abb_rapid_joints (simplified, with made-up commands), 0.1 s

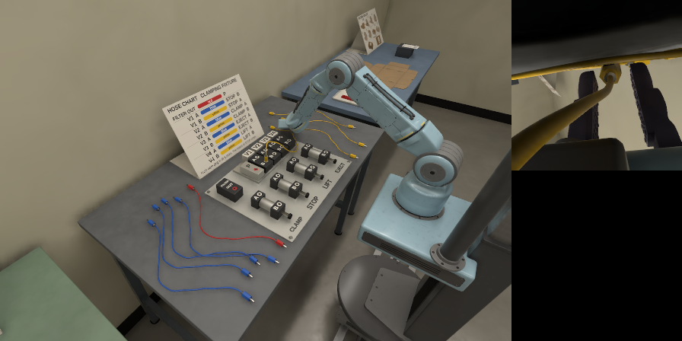R joints 3 55 -7 98 -118 41 -41, 677 -203 21, 45 -67 -59, 83 56 -1, 26. Torso joints 510. Base. Camera 110 875 747, 46 -61 -64, -81 -59 -1
MoveAbsJ [3.3,54.9,-6.8,98.1,-118.1,40.6,-41.0], v10, fine, tool0;
g_MoveTo 25.5;
Set_torso [510.3];
Set_base [0.0,0.0,0.0];

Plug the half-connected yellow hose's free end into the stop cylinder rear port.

MoveAbsJ [3.2,55.4,-6.9,97.8,-118.7,40.9,-40.5], v30, fine, tool0;
Set_base [0.0,0.2,0.0];
